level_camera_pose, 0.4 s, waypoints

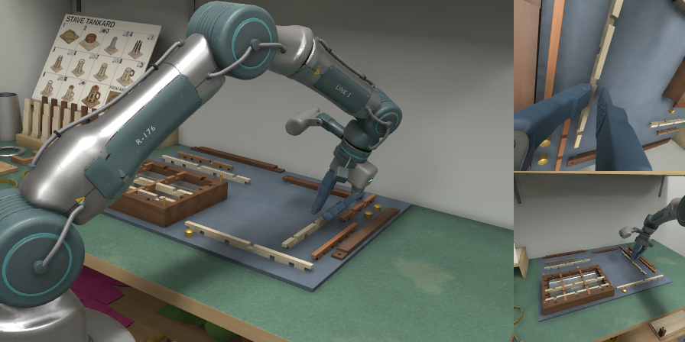R 162 455 1120, -33 92 21, -77 -39 51, 13. Base. Camera 506, 2 32 95, 100 -6 0
R541614530467592521423461551013 B500500500

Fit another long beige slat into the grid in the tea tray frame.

R540618531
